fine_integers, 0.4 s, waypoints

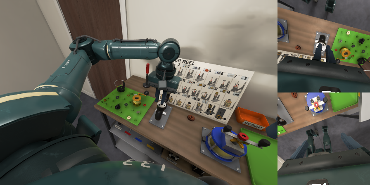R 317 -154 317, 0 0 -100, 0 -100 0, 110. L 396 159 181, -3 -2 -100, -11 99 -2, 15. Base. Head 37 40. Camera 97 51 481, 61 46 -64, 60 -80 0
31720,-15395,31658,-31413,5,10,11000,39648,15886,18145,1722,-31092,269,1469,0,0,0,6456,6994

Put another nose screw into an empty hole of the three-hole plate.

31713,-15399,31685,-31412,5,7,11000,38800,19192,22634,2051,-31094,276,1469,-7,1,0,6432,6995
